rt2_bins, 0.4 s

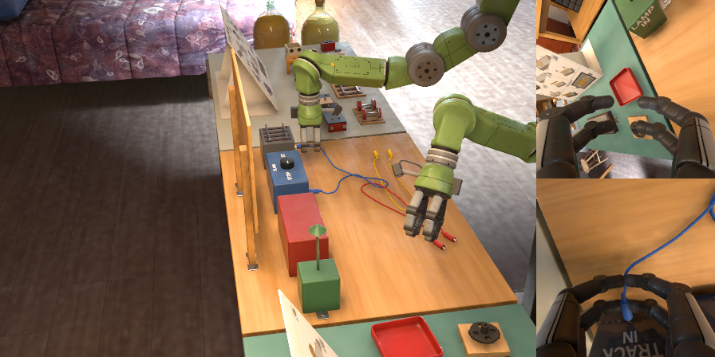R 579 -288 28, 0 0 -100, 15 99 0, 0, tips 18 -7 131, 18 5 131, -18 10 129, -18 -12 129. L 476 380 171, 38 48 -79, -41 -68 -61, 28, tips 18 22 131, 18 -22 131, -18 -22 131, -18 22 131. Base. Camera 853 1419 970, -7 -85 -51, -99 12 -5

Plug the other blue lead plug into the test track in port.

0 136 128 129 128 128 128 255 128 128 128 128 128 128 128 128 128 128 128 128 128 128 128 128 128 128 198 128 128 128 128 128 128 128 128 128 128 128 128 128 128 128
